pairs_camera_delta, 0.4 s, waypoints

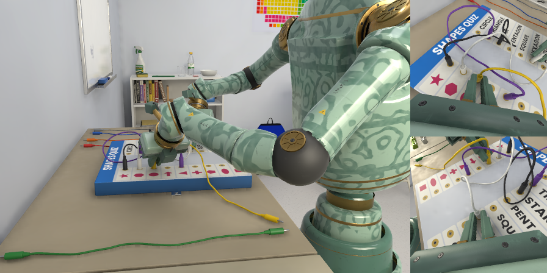R -45 24 1067, -14 86 -50, -98 -5 19, 11. L -132 64 904, -35 51 79, 88 -11 46, 10. Base. Camera 359, 1 -97 -26

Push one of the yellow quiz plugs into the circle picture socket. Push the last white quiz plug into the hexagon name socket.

R: position x=-1 y=+0 z=+0 rotation rx=+1.7 ry=+0.1 rz=-0.8 grip=-11 | L: position x=+0 y=+1 z=+0 rotation rx=-0.9 ry=+0.9 rz=-1.0 grip=-10
